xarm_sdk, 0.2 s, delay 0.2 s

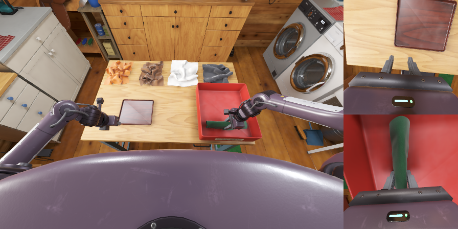R 402 -335 29, 0 18 -98, 100 -1 0, 31. L 382 319 103, 26 0 -97, 0 -100 0, 39. Base. Head 0 63. Camera 117 0 736, 45 0 -89, 0 -100 0
right.set_servo_cartesian([402.3, -335.3, 29.3, 180.0, -10.2, 89.5])
right.set_gripper_position(241)
left.set_servo_cartesian([381.7, 318.8, 103.4, -180.0, -15.2, -0.2])
left.set_gripper_position(305)
base.move(0.0, 0.0, 0.0)
head.move(0.0, 63.0)

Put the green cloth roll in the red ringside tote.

right.set_servo_cartesian([385.7, -335.1, 22.4, 180.1, -10.1, 89.5])
right.set_gripper_position(208)
left.set_servo_cartesian([381.8, 318.9, 103.4, -180.0, -15.2, -0.2])
base.move(0.0, -0.1, 0.0)
